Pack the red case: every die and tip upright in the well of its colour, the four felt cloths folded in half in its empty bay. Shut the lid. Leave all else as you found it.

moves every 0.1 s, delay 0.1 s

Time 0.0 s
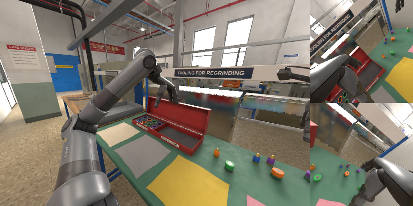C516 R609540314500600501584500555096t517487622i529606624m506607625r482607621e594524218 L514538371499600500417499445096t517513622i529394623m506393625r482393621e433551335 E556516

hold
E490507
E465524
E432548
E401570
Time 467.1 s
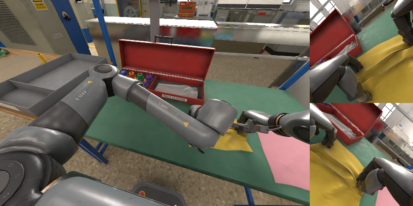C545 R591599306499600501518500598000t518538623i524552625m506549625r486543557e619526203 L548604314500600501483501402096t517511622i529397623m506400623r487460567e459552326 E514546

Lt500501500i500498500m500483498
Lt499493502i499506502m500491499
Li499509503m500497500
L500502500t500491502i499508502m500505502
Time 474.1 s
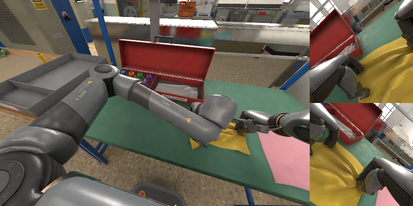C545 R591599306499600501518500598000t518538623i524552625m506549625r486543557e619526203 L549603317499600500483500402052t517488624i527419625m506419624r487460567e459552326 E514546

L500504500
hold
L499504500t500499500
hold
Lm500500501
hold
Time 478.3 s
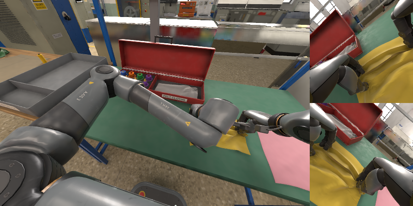C545 R591599306499600501518500598000t518538623i524552625m506549625r486543557e619526203 L549603315500600501483501402026t519473624i525432625m506430625r487460567e460553326 E514546

hold
Lt501497499
Lt501496499
hold
Lt500499500
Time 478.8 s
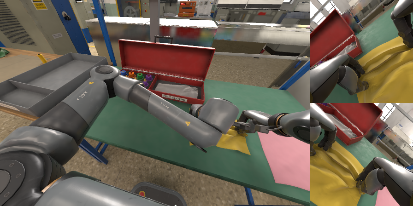C545 R591599306499600501518500598000t518538623i524552625m506549625r486543557e619526203 L549603315500600501483501402022t520471624i525432625m506432625r487460567e460553326 E514546

hold
Lt499501500
Lt497497500i500505500m500505500
hold
Lt497496500i499506500m500505500
Lt499496500i499507500m500500499
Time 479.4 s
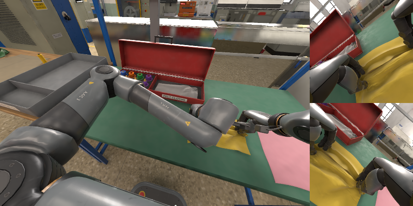C545 R591599306499600501518500598000t518538623i524552625m506549625r486543557e619526203 L549603315500600501483501401017t517467624i525434625m506434625r487460567e460553325 E514546

L499504498t499496500i499507499
L499504498t500496500i500503499m500499500
Lt500496500
Lt500495500i500502499
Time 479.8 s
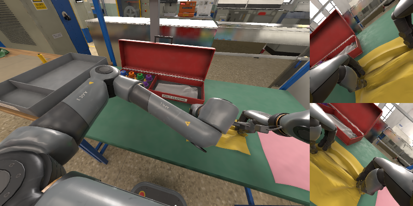C545 R591599306499600501518500598000t518538623i524552625m506549625r486543557e619526203 L549603315500600501483501401014t517464624i525434625m506434625r487460567e459553326 E514546

L499503498t500495500
Lt500494499
Lt500494499
Lt500493499
L500504500
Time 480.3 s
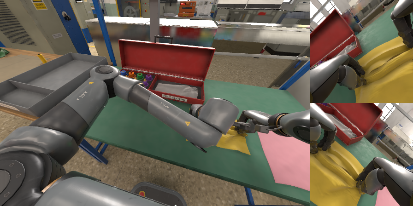C545 R591599306499600501518500598000t518538623i524552625m506549625r486543557e619526203 L549603315500600501483501402010t517460624i525435625m506433625r487460567e460553326 E514546

Lt501487495i499508498m500507498r500500499
Lt504473487i499516495m500515494r500500497
Lt506462478i498522492m500521491
L499504501t506468480r500500497
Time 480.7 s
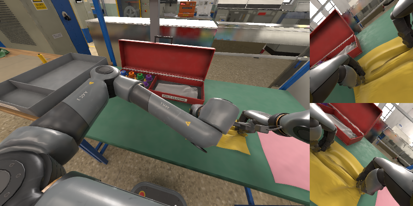C545 R591599306499600501518500598000t518538623i524552625m506549625r486543557e619526203 L549603315500600501483501402000t517450621i525439624m506442622r487460565e460553326 E514546

Lt506471482m500511494r500500497
Lm500509495r500500497
Li498520492r500500497
Lm500510495r500500497
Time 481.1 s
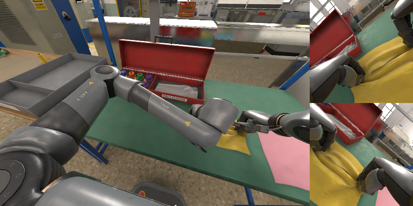C545 R591599306499600501518500598000t518538623i524552625m506549625r486543557e619526203 L549603315500600501483501402000t516449621i525439624m506444621r487460561e460553326 E514546

L499504500
Lr500499497
hold
hold
Lr500499499
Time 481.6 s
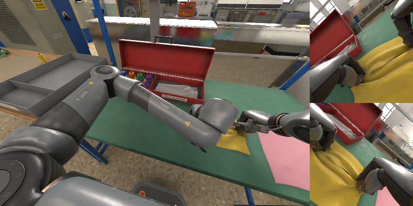C545 R591599306499600501518500598000t518538623i524552625m506549625r486543557e619526203 L549603315500600501483501402000t516449621i525439624m506444621r487458557e460553326 E514546

hold
Lr500499499
Lr500499499
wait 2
L499503500
L499502500
L499500500
L500498500t506471482
L500496500
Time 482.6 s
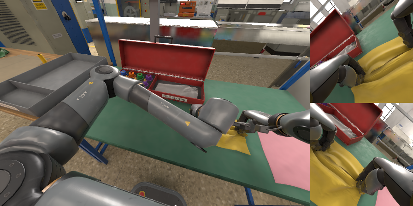C545 R591599306499600501518500598000t518538623i524552625m506549625r486543557e619526203 L549603315500600500483500402000t516449621i525439624m506444621r486457556e459553326 E514546

R500499500 L500494499
R500497500 L500493499
R500495500 L500491500e500491500
R500494501 L500490500i498520492e500486500
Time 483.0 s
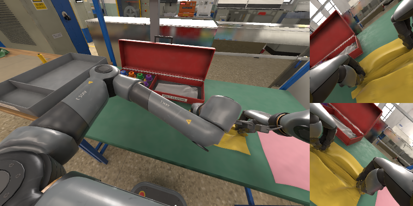C545 R591598306499600500518500598000t518538623i524552625m506549625r486543557e619526202 L549600315499600500483500402000t516448620i525440624m506444621r486457556e460551325 E514546

R500493501 L500490500e499483500
R499492501 L500491500e500485499
R500491500 L501490500
R500490500 L501489499t506475484m500511495
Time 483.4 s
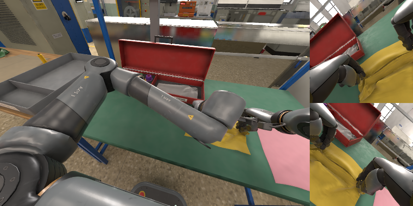C545 R591595306499600501518500598000t518538623i524552625m506549625r486543557e618526201 L549596315499600500483500402000t516445619i525442624m506444621r486457556e460545325 E514546

R500491500 L500489499
R500494501 L500494500t506476484
hold
L500500500
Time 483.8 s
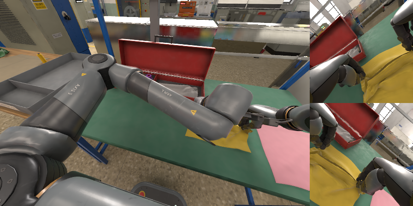C545 R591591306499600501518500598000t518538623i524552625m506549625r486543557e618525201 L549592315499600500483500401000t516445619i525442624m506444622r486457556e460544325 E514546

Lt506477484
L500500500t504483489i499514495m500507497r500499498
Rt504534483i498479490m500483489 Lt503486490i499512496m500505498r500499499
R500501500t502518492i499492496m500496495r500499504 Lt501500497i500505499m500500501r500501503
R500502499t499496499i501509499m500513499r500499505 L500501498t499518502i500497501m500494503r500502506
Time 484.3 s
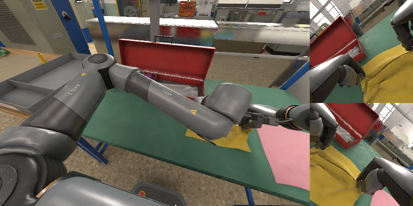C545 R591591306499600501518500598000t518538623i524552625m506549625r486543557e618525201 L549592315499600500483500402000t516446619i525442624m506444622r486457555e460544325 E514546

R499502499500501500500t499487501i502516500m500518500r500497507 L499501496500501500500t499525503i501493502m500491504r500503510
R499502498t499483501i502516499m500519500r500498507 L499501494r500500507
Rt499487502m500512501r500499505 L499501493t500512502r500501505e502494499
R500501499t500495500i500504499m500504500 L499501492i500499499m500499500r500500503e501489499
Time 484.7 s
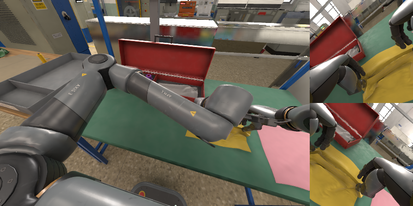C545 R591592306499600501519500598027t517525623i526569624m506569624r487540566e618525201 L549593312499600500482500402018t515470622i525435626m506436626r487459565e460543325 E514546

R500500498500501500500 L499501491500501500500t501500501i500501499r500501502e502488498
R499499496t500501500i500499500m500499500 L499502489m500501500e502492499
R498498495 L498502489m500501500
R498498493 L498503490t500499501
